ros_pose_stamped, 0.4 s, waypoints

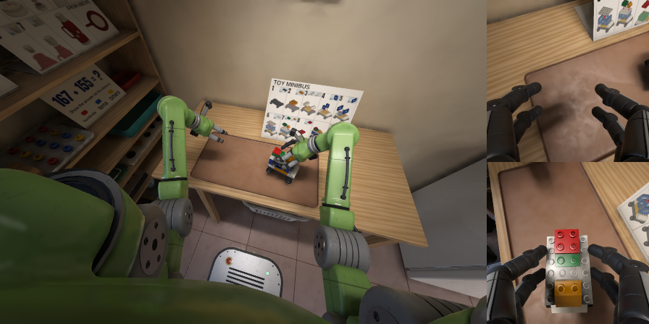R 546 -34 135, 17 55 -82, 95 -30 0, 54, tips 19 -35 147, 18 35 147, -18 37 147, -18 -38 147. L 569 273 173, 53 -22 -82, -39 -92 0, 72, tips 18 44 147, 18 -44 147, -18 -44 146, -18 44 147. Base. Head 15 56. Camera 102 20 697, 54 15 -83, 26 -96 0
right_pose: {position: {x: 0.5461, y: -0.0339, z: 0.1346}, orientation: {x: -0.769, y: -0.564, z: -0.242, w: 0.178}}
right_gripper: {position: 0.0540}
right_thumb: {thumb_x: 0.0187, thumb_y: -0.0349, thumb_z: 0.1469}
right_index: {index_x: 0.0184, index_y: 0.0352, index_z: 0.1468}
right_middle: {middle_x: -0.0184, middle_y: 0.0373, middle_z: 0.1470}
right_ring: {ring_x: -0.0184, ring_y: -0.0377, ring_z: 0.1470}
left_pose: {position: {x: 0.5688, y: 0.2732, z: 0.1726}, orientation: {x: 0.935, y: -0.189, z: 0.294, w: 0.060}}
left_gripper: {position: 0.0720}
left_thumb: {thumb_x: 0.0184, thumb_y: 0.0441, thumb_z: 0.1468}
left_index: {index_x: 0.0184, index_y: -0.0439, index_z: 0.1469}
left_middle: {middle_x: -0.0184, middle_y: -0.0439, middle_z: 0.1464}
left_ring: {ring_x: -0.0184, ring_y: 0.0438, ring_z: 0.1467}
base: {forward: 0.0000, left: 0.0000, turn_left: 0.000}
head: {pan: 0.266, tilt: 0.970}

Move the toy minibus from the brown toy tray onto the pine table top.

right_pose: {position: {x: 0.5491, y: -0.1047, z: 0.1349}, orientation: {x: -0.826, y: -0.477, z: -0.260, w: 0.151}}
right_gripper: {position: 0.0539}
right_thumb: {thumb_x: 0.0186, thumb_y: -0.0348, thumb_z: 0.1469}
right_index: {index_x: 0.0184, index_y: 0.0356, index_z: 0.1468}
right_middle: {middle_x: -0.0184, middle_y: 0.0244, middle_z: 0.1449}
right_ring: {ring_x: -0.0184, ring_y: -0.0245, ring_z: 0.1449}
left_pose: {position: {x: 0.5688, y: 0.2730, z: 0.1726}, orientation: {x: 0.935, y: -0.189, z: 0.294, w: 0.059}}
left_gripper: {position: 0.0723}
left_thumb: {thumb_x: 0.0184, thumb_y: 0.0443, thumb_z: 0.1468}
left_index: {index_x: 0.0184, index_y: -0.0442, index_z: 0.1469}
left_ring: {ring_x: -0.0184, ring_y: 0.0439, ring_z: 0.1469}
base: {forward: 0.0001, left: 0.0000, turn_left: 0.000}
